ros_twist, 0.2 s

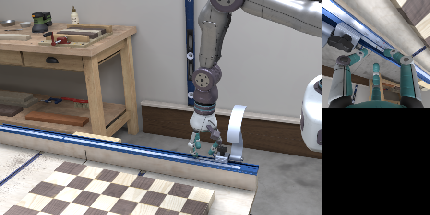R 418 -34 89, 8 -1 -100, 99 14 8, 38, tips 0 -27 124, 22 13 123, -22 13 123. Camera 114 928 675, 37 -84 -41, -92 -38 -5

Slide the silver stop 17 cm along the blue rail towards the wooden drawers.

twist: {linear: {x: -0.011, y: 0.000, z: 0.034}, angular: {x: -0.03, y: 0.20, z: 0.12}}
gripper: {position: 0.040}
thumb: {thumb_x: 0.000, thumb_y: 0.000, thumb_z: 0.000}
index: {index_x: 0.000, index_y: 0.000, index_z: 0.000}
middle: {middle_x: 0.000, middle_y: 0.000, middle_z: 0.000}
